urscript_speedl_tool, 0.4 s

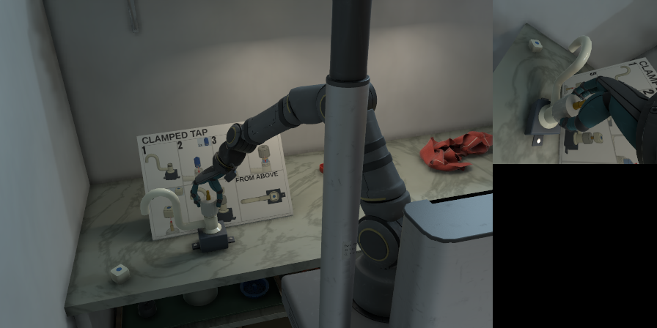R -133 607 961, 2 100 -1, -95 2 31, 39, tips 12 13 104, 20 64 106, 5 64 105. Base. Camera 742, -3 46 89, 100 6 0

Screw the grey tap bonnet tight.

speedl(in_tool([0.001, -0.001, 0.002, 0.00, 0.02, 1.35]), a=5)
rq_move(180)
set_thumb([0.000, 0.000, 0.000])
set_index([0.000, 0.000, 0.000])
set_middle([0.000, 0.000, 0.000])
set_base([0.000, 0.000, 0.000])
